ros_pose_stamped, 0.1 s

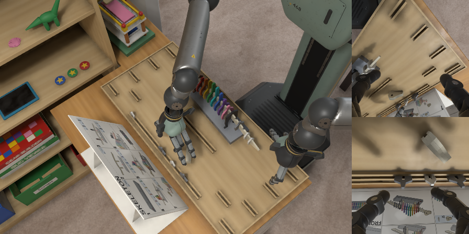R 725 -26 104, 25 4 -97, -9 100 2, 64, tips 0 -42 145, 23 102 129, 0 40 146, -23 103 129. L 534 279 202, 11 -14 -98, 76 65 0, 93, tips 0 56 145, 23 -102 129, 0 -54 147, -23 -102 129. Base. Camera 971 438 1258, -25 -40 -88, -79 61 -5
right_pose: {position: {x: 0.7246, y: -0.0260, z: 0.1037}, orientation: {x: -0.045, y: 0.991, z: 0.017, w: 0.127}}
right_gripper: {position: 0.0639}
right_thumb: {thumb_x: 0.0000, thumb_y: -0.0417, thumb_z: 0.1447}
right_index: {index_x: 0.0230, index_y: 0.1022, index_z: 0.1292}
right_middle: {middle_x: 0.0000, middle_y: 0.0398, middle_z: 0.1461}
right_ring: {ring_x: -0.0230, ring_y: 0.1028, ring_z: 0.1288}
left_pose: {position: {x: 0.5342, y: 0.2785, z: 0.2016}, orientation: {x: 0.417, y: 0.905, z: -0.039, w: 0.079}}
left_gripper: {position: 0.0931}
left_thumb: {thumb_x: 0.0000, thumb_y: 0.0564, thumb_z: 0.1451}
left_index: {index_x: 0.0230, index_y: -0.1024, index_z: 0.1293}
left_middle: {middle_x: 0.0000, middle_y: -0.0544, middle_z: 0.1465}
left_ring: {ring_x: -0.0230, ring_y: -0.1023, ring_z: 0.1295}
base: {forward: 0.0000, left: 0.0000, turn_left: 0.000}

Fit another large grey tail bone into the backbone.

right_pose: {position: {x: 0.7434, y: -0.0356, z: 0.0837}, orientation: {x: -0.006, y: 0.991, z: 0.013, w: 0.135}}
right_gripper: {position: 0.0648}
right_thumb: {thumb_x: 0.0000, thumb_y: -0.0421, thumb_z: 0.1447}
right_index: {index_x: 0.0230, index_y: 0.1021, index_z: 0.1294}
right_middle: {middle_x: 0.0000, middle_y: 0.0409, middle_z: 0.1461}
right_ring: {ring_x: -0.0230, ring_y: 0.1029, ring_z: 0.1290}
left_pose: {position: {x: 0.5338, y: 0.2788, z: 0.2016}, orientation: {x: 0.417, y: 0.905, z: -0.039, w: 0.079}}
left_gripper: {position: 0.0939}
left_thumb: {thumb_x: 0.0000, thumb_y: 0.0568, thumb_z: 0.1450}
left_index: {index_x: 0.0230, index_y: -0.1024, index_z: 0.1299}
left_middle: {middle_x: 0.0000, middle_y: -0.0548, middle_z: 0.1465}
left_ring: {ring_x: -0.0230, ring_y: -0.1026, ring_z: 0.1294}
base: {forward: 0.0000, left: 0.0001, turn_left: 0.000}
